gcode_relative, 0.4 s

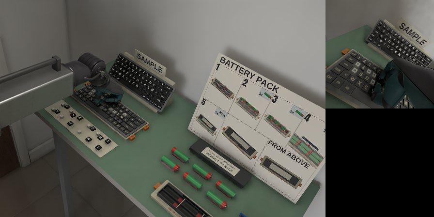R 811 78 2, -16 8 -98, 99 -4 -16, 4, tips 18 31 104, 18 64 104, 6 36 86, -8 31 78, -19 32 70. Base. Camera 216 -596 811, 61 42 -67, 66 -74 12

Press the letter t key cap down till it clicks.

G91 G1 X0.4 Y-0.6 Z13.8 A0.0 B0.0 C0.0 S4.7
M100 (thumb) -1.0 0.4 0.0
M100 (ring) -1.2 0.1 0.2
